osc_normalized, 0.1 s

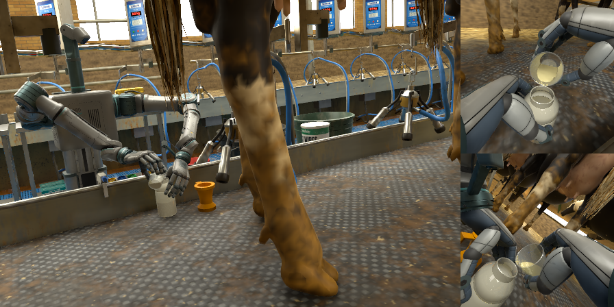R 613 112 307, 54 29 -79, 69 38 61, 47, tips 15 14 122, 21 76 123, 4 76 123, -12 72 119, -27 72 108. L 580 146 232, -10 -63 -77, -99 16 -1, 66, tips 16 -7 122, 21 -90 123, 4 -86 123, -12 -83 120, -28 -100 99. Camera 1968 -396 664, -84 51 -21, 53 84 -9

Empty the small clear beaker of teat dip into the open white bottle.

[-0.003, 0.002, 0.001, -0.017, -0.017, -0.001, 0.32, -0.007, 0.000, 0.000, 0.002, 0.006, 0.000, 0.000, 0.000, 0.000, 0.000, 0.000, 0.000, 0.000, 0.000, 0.000, 0.000, 0.000, 0.000, 0.000, 0.000, 0.000, -0.11, 0.000, 0.000, 0.000, 0.000, 0.000, 0.000, 0.000, 0.000, 0.000, 0.000, 0.000, 0.000, 0.000, 0.000, 0.000]
